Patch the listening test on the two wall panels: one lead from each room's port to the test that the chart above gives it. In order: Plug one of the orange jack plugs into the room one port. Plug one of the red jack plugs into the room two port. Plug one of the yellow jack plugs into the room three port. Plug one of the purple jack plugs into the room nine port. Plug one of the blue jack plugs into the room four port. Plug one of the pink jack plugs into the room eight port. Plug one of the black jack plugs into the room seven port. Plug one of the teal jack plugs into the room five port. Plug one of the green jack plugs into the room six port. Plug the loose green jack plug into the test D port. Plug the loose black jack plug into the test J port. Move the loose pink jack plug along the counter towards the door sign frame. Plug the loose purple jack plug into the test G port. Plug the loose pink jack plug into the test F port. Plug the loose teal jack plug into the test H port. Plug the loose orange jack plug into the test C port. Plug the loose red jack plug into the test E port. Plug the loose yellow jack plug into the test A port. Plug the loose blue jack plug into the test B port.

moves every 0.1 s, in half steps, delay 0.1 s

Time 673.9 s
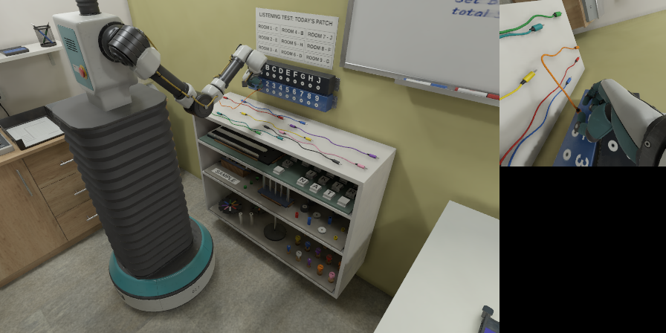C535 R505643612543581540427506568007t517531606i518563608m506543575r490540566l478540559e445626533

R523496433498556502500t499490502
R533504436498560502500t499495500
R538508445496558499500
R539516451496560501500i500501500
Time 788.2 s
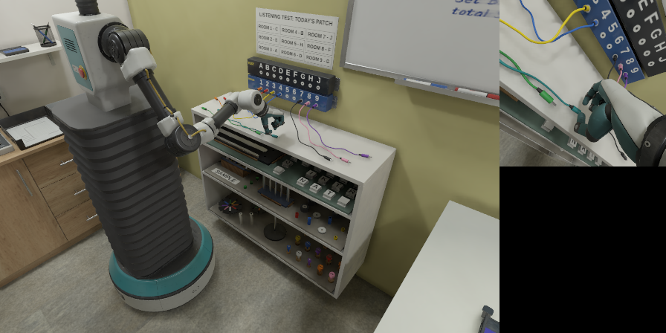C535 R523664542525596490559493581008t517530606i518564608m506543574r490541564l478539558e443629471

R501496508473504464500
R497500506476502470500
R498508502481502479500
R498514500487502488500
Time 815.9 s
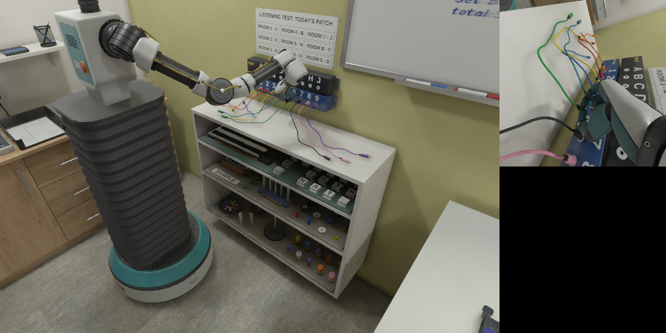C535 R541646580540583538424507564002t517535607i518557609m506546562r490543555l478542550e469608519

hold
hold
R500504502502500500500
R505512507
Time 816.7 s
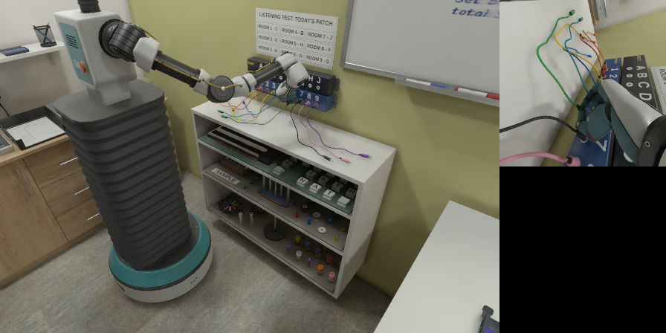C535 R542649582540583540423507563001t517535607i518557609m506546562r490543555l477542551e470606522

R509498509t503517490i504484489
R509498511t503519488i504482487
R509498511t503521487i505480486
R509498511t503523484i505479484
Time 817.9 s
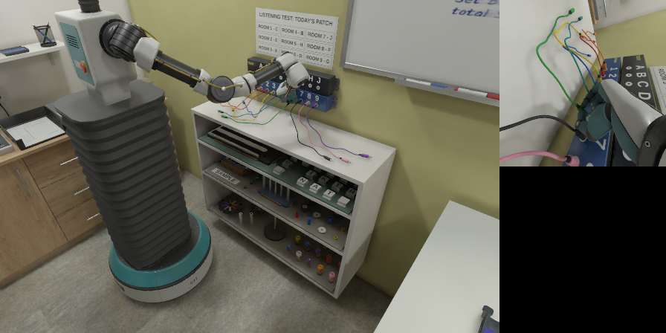C535 R543649582540582540423506564001t518535608i518556609m506545563r490543555l477542551e470607521

hold
Rt502520487i504481487l501500500
R498496500t501516490i503485490m500501499r500501499l501500499
R496494497t501513493i502488493
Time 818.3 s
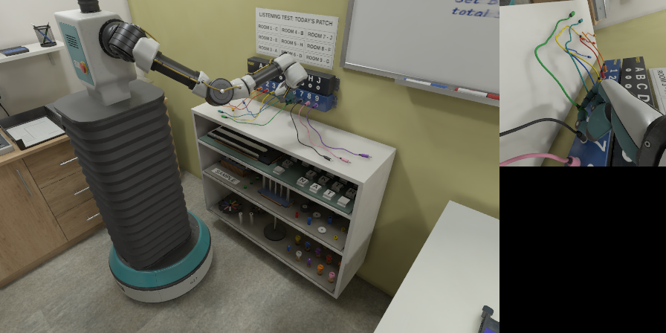C535 R541648580540582540423506564001t518535608i518556609m506545563r490543555l478542551e469608519

R489482488498504500500
R481472477496508501500i500488492r500500501l500500501
R476468472492516503500
R473472474487526506500
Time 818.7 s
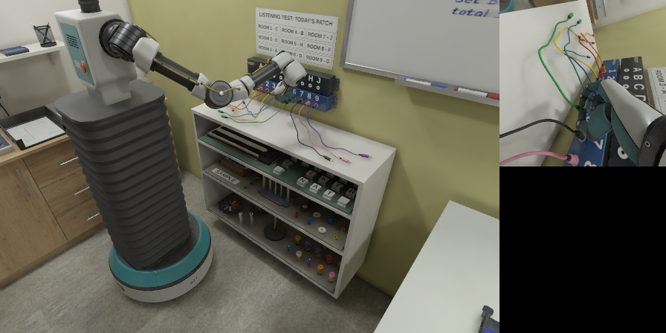C535 R540646578541583538425507566000t517536607i524556610m506546562r490544555l478542550e468609515

R469478474485536506500
R464484469485542506500
R460492466487544506500
R460500466487544506500t502513493i497487492m500499501
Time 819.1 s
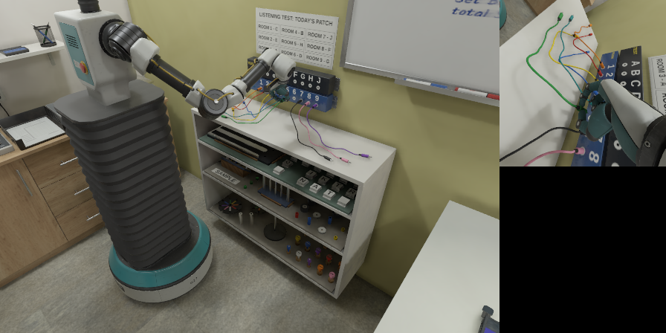C535 R534642571545588518443512581000t517536607i524556610m506546562r490544556l478542551e464614503

R460508470489546505500t503515491i498486490r500499500
R461514472494548503500t503517490i499484489
R465520475498548502500t504519488i502481486
R471526478500546502500t504521486i504479484
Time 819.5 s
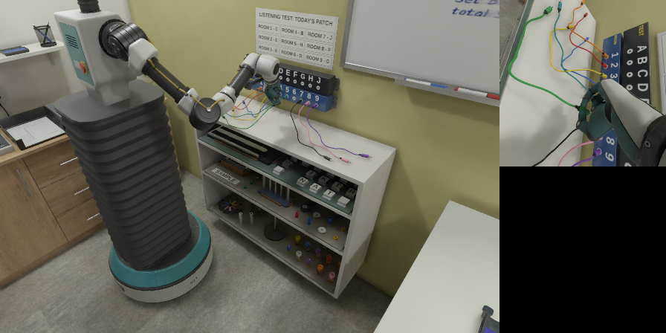C535 R526644563544590496473518595000t516536607i519556610m506545563r490543556l478542551e458618493

R474530484504546501500t504520488i505480485
R477532489508548499500t503518489i504481486
R481534489510546499500t502513492i503485490m500501499r500501499l500500499
R485534492512546500500t502513493
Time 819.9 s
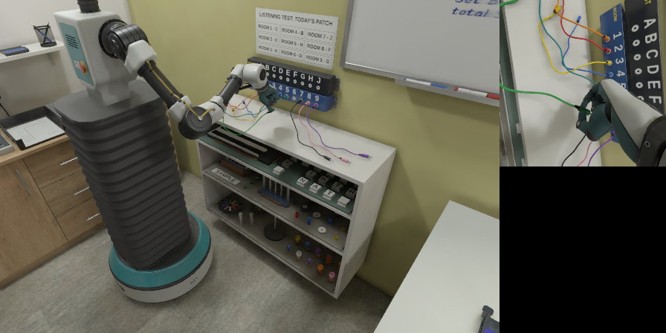C535 R520651559540590483508515599000t516536607i519556610m506545563r490543556l478542551e449624488

R485534492514546498500t501511494i502487492
R483534492514544498500t501512494i502486491l501500500
R483532492514542498500t501511494i501487492m500500501
R485530492513540496500i500488492
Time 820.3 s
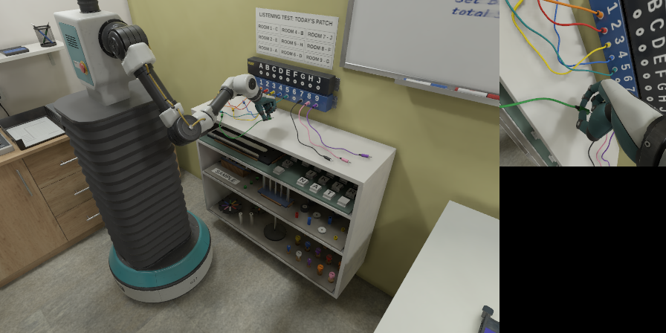C535 R517659557534592480541505591000t516536607i521556610m506546562r490544555l478542550e439630488

R485530492511534495500
R487530494510524497500t502512493i500487491l500500501
R492532497506514499500t503511494
R496532499t502511494
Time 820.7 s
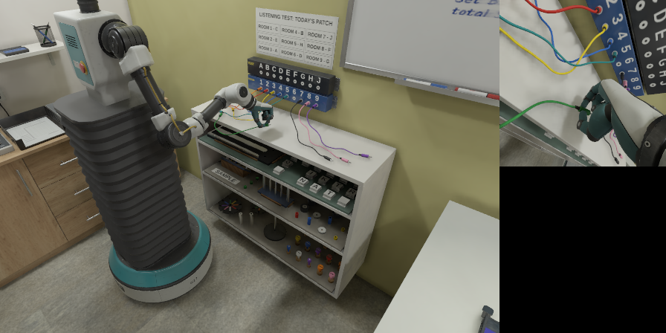C535 R514666555531593481562495578000t515536607i519556610m506546563r490544555l478542550e430635490

R500522502i501488492
R500512502
hold
hold
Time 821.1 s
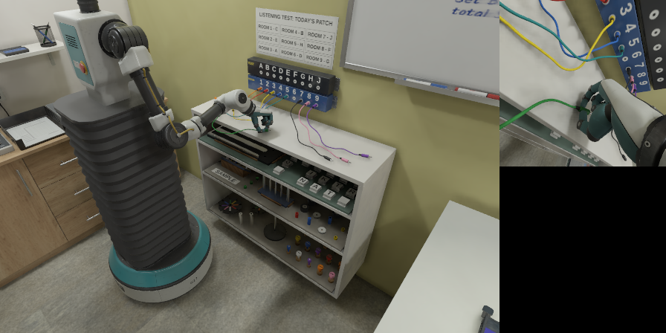C535 R514671554531593481564495577000t515536607i520556610m506546563r490544555l478542551e427637491

hold
hold
hold
R500498502
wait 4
R500498502
hold
hold
Rt501505498i501493496
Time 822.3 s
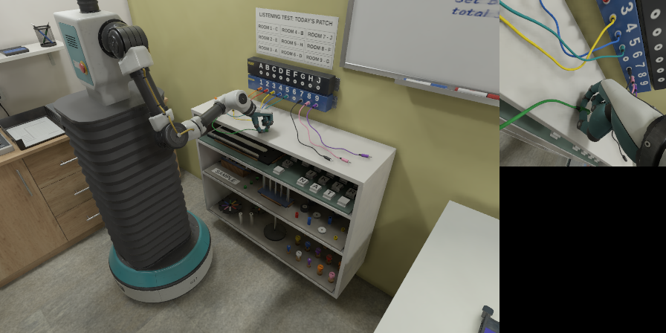C535 R514672555531593481564495577000t514536606i520556610m506546563r490544555l478542551e427637491

Rt501500500i500499500
Rt500498500i500502500
Rt500495501i499504500
R498498502t501493500i499510499m500499503r500499502l500499501
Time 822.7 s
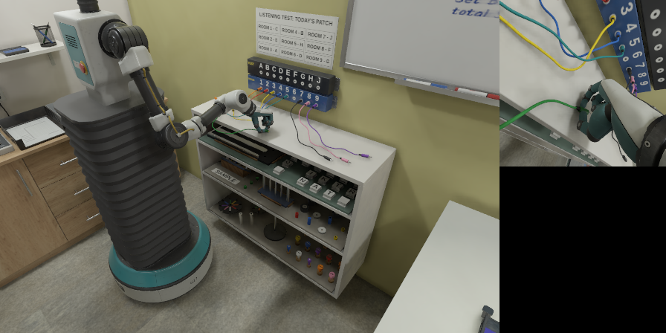C535 R514672555531593481564495577002t514535607i520557610m506546563r490544555l478542551e427637491

Rt502494500i498507499m500498507r500496504l501498505
Rt502499499i498503498m500498507r500498504l500499503
Rt502502500m500499507r500499506l501499505
R496486497r500500505l500500503
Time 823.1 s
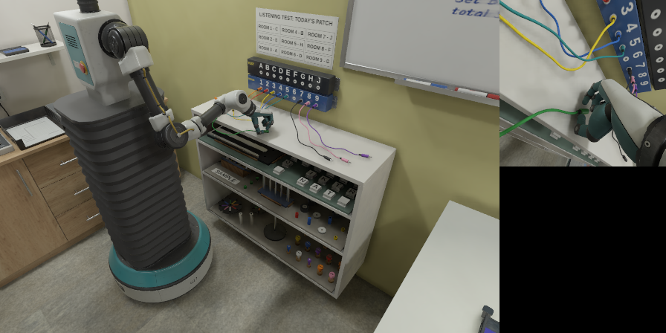C535 R514672555531593480564495577011t516528607i518564608m506544569r490541559l478541554e427637492

R491468491t501501500r500499504
R489460490497496494500m500500502r500500502l500500502
R494462499492486483500r500500502
R499476506487480478500l501499502
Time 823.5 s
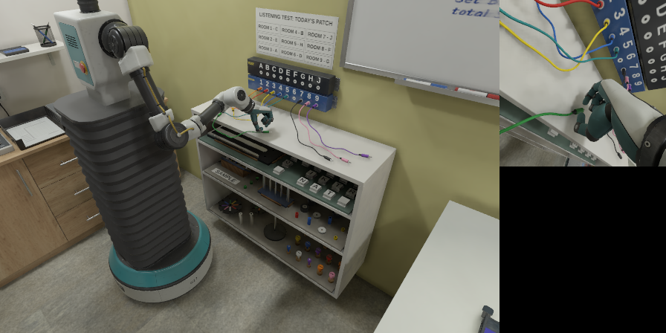C535 R513667553533592480563494578008t517530607i518564608m506543573r490540564l478540558e428636488

R501490510483478477500l501499501
R499504508485482480500
R499514506490486486500
R497516504495492493500
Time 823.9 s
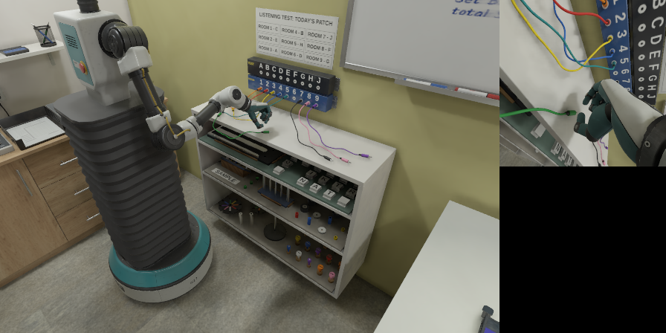C535 R514664554550583477549494587008t517530607i518564608m506543574r490540566l479539560e424637489

R498512502
hold
R500500502
hold
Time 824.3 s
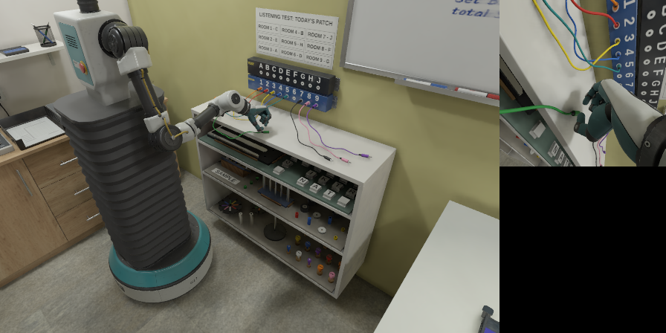C535 R514667555554581477546494589008t517530607i518564608m506543574r490540566l479539559e422638490

hold
hold
R498498500498492498500
R500500498498484498500
R501502496500478500500
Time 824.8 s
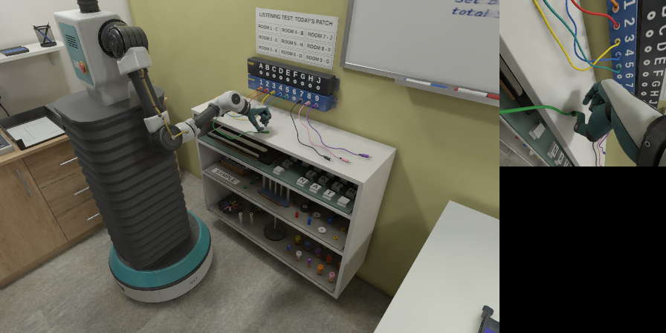C535 R514667555555581478544495590008t517530607i518564608m506543574r490540566l479539559e422638489

R501504496500472500500
R501504496500468500500
R501504494500468500500
R501504496500470500500
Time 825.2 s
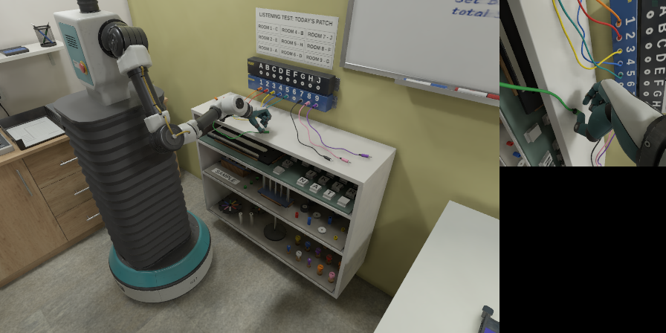C535 R515668554558581489525495597008t517530607i518564608m506543574r490540566l479539559e427633480

R501504496500474500500
R500502498500478500500
R500502498500484500500
R500508500500490500500
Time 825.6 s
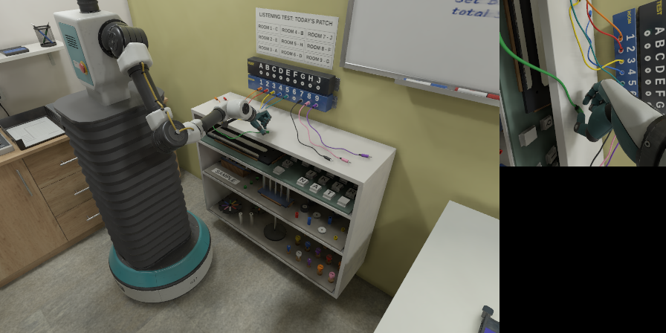C535 R515670553559581501506495600008t517530607i518564608m506543574r490540566l479539559e432626472

R498512502
R497510504
R500506502
hold
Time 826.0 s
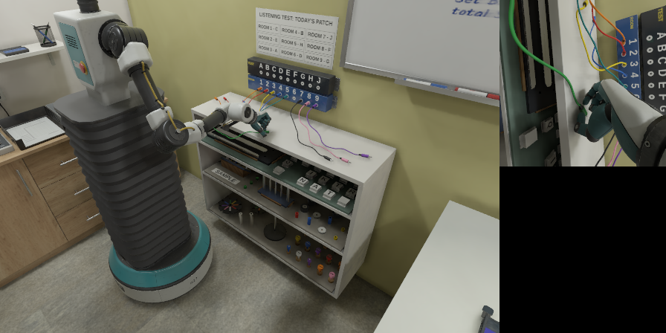C535 R515672553559581504501495600008t517530606i518564608m506543574r490540566l479539559e433626471

hold
Rt502504501i501495500
Rt501504501
Ri500495500
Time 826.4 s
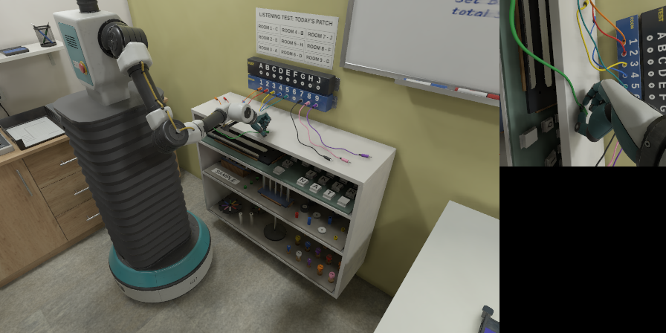C535 R515672553559580504501495600005t516532606i518562608m506543574r490540566l479539559e433626471

Rt501502500i500495500
Ri500495500
Rt501498500i500499500
Rt502502498i501497498m500501498r500500499l500500499
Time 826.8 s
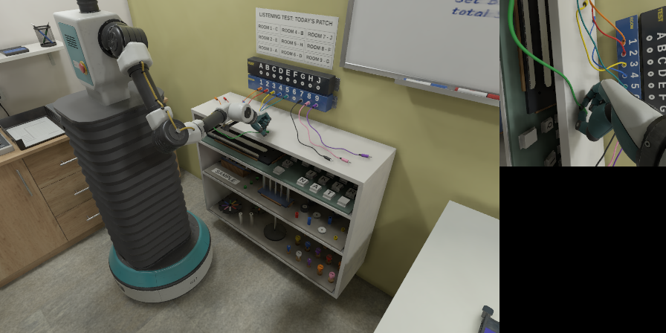C535 R515672553559580504501494600001t517534606i518558608m506543574r490540566l479539559e433626472

Rt501506496i501494496m500500497r500500497l500500497
Rt501508497i501493496m500500497l501500497
Rt501508497i501491496m500500497r500500497
Rm500500497r500500497l501501498
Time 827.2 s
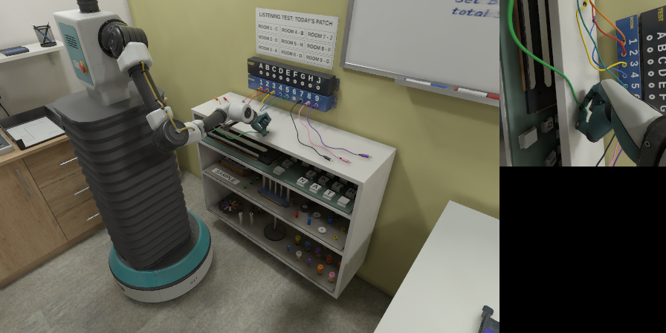C535 R515672553559581504501494600001t517535605i518558607m506543571r490540563l479539557e433626472

Ri502491496m500500497l500500498
Rm500500497r500500497l500500498
R500500500498500500500t502510495i502489494m500500497l500500498
R500484502496498499500t502516491i503484490m500500497r500501497l500501498
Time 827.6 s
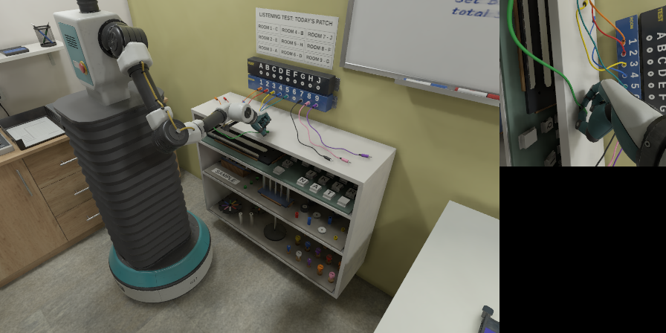C535 R515672553559580504501494600001t517535606i519557607m506544567r491540560l479540554e433626472

R503466506494494501500t503518490i504482489m500500497l500501498
R512454516490486503500t502516492i503485491m500501498l500501498
R519452523483478504500t501511495i502489494m500501498r499501498
R522446527481468505500t501509496i502491495l500501499
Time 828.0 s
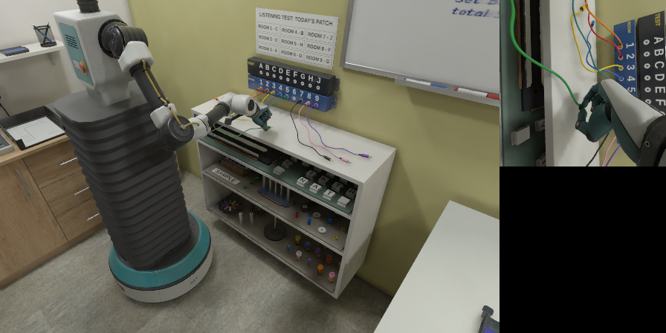C535 R517665555558581503494501600001t517535606i519557608m507544564r491541557l479541552e438623471

R522438529479462507500t501510495i502490494m500501499r499501499
R523434525481458507500t501512493i502488492r500502499
R525430526487456508500t502514492i503486491
R533432527493456507500t502516491i500485489r500501500
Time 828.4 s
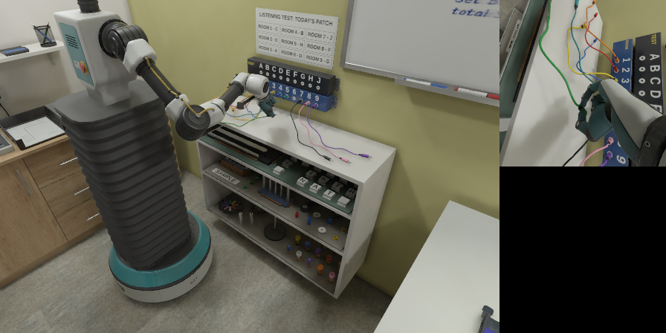C535 R522653561553585507465514593000t517536605i524556608m507545562r490543556l478542551e451617478

R538438531499456504500t504517491i499484489
R543458538506458501500t504518490i503482487
R549476543510462497500t504516491i503483488
R546500545513468496500t503515492i503485490
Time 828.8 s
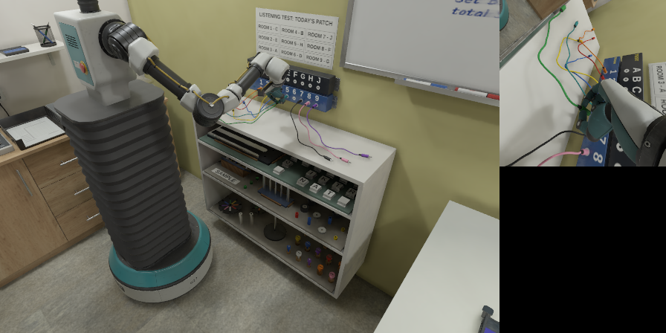C535 R531642569546586524438511577000t516536605i518556608m507545562r490543556l478542551e463613493

R539514542511474495500t503510495i502489493m500500499r500500499l500500499
R524520534509482495500t503508496i502490494
R515516524505490497500t503511495i503489493
R506510513t501510495
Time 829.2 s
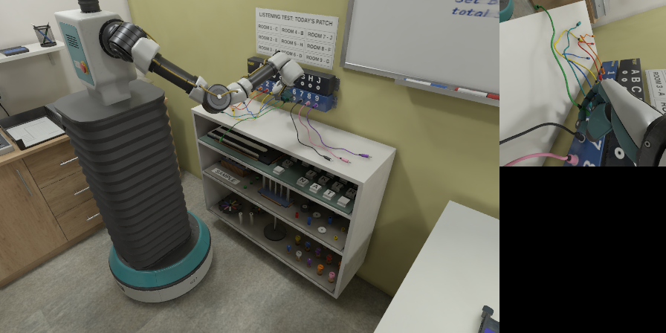C535 R539646578542582539425507566000t518535606i519556608m507545561r490543555l478542550e467611511

R503504506500500498500t501508496i499491494m500500501l500500501
R500500500500500498500
Ri495492494r500500501
hold
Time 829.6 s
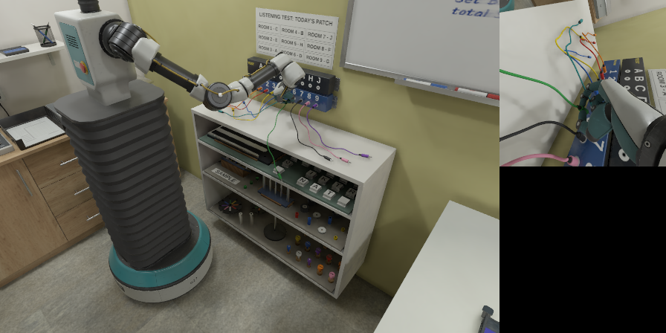C535 R540647579542582539425508565000t517535606i522556608m507545562r490543555l478542551e468610515

hold
hold
Rt502509496i500492495l501500500
hold
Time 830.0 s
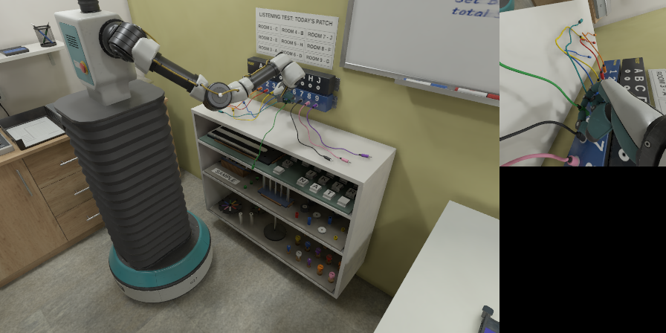C535 R540647579542582539425508565001t517535606i520556608m507545562r490543556l478542551e468610515

R494496499
hold
hold
hold
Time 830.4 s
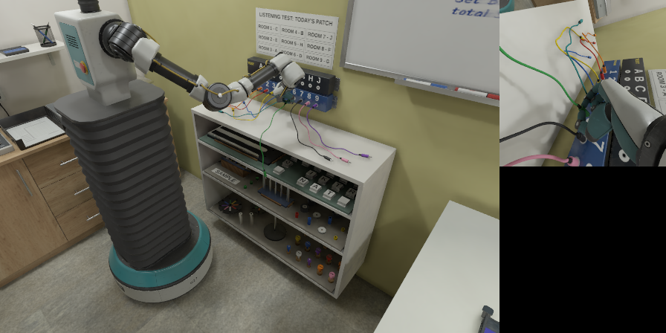C535 R540647579542582539425508565001t518535606i519556608m507545562r490543556l478542551e467610514

hold
hold
hold
hold
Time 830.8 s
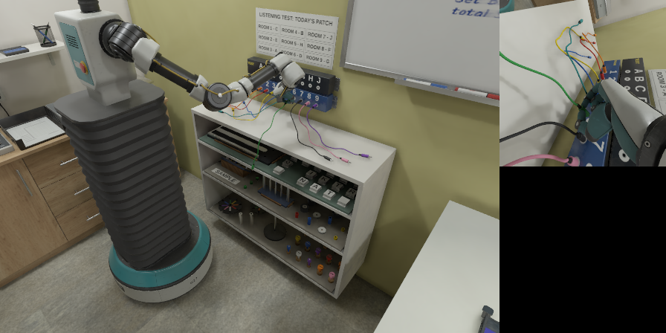C535 R540647579542582539425508565001t518535606i519556608m507545562r490543556l478542551e467610514

hold
hold
hold
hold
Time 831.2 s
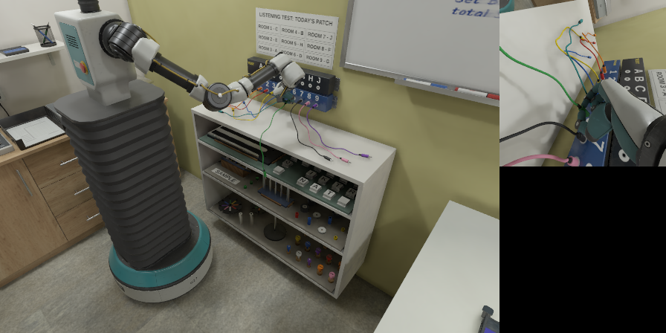C535 R540647579542582539425508565001t518535606i519556608m507545562r490543556l478542551e467610514

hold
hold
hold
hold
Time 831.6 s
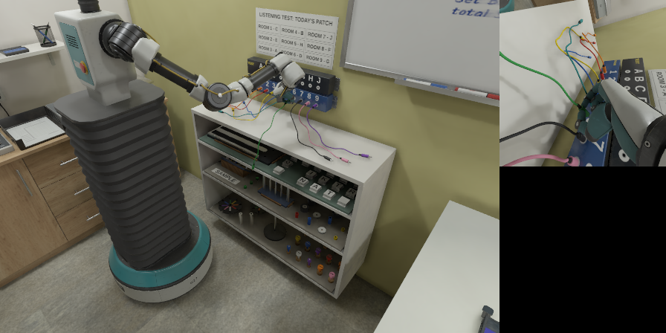C535 R540647579542582539425508565001t518535606i519556608m507545562r490543556l478542551e467610514

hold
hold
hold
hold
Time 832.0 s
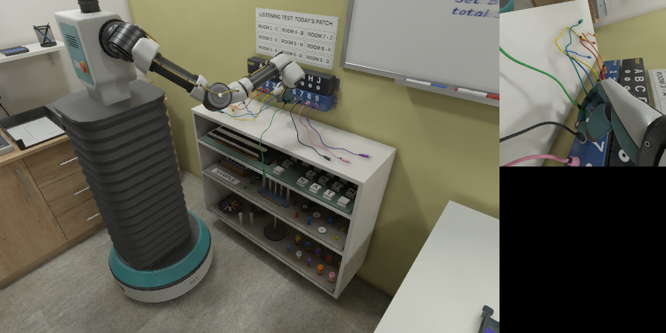C535 R540647579542582539425508565001t518535606i519556608m507545562r490543556l478542551e467610514

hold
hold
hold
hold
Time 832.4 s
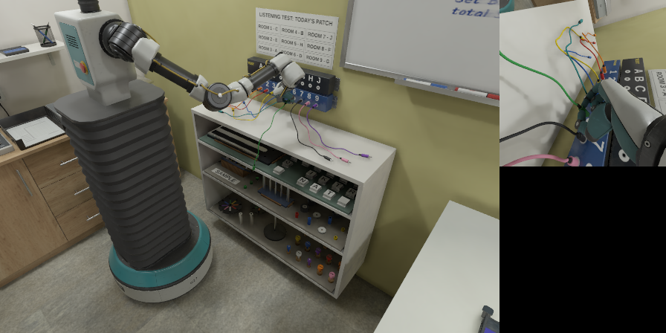C535 R540647579542582539425508565001t518535606i519556608m507545562r490543556l478542551e467610514

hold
R505502505498496502500
R511508510495492505500
R510510514495490505500t500511495i502490494
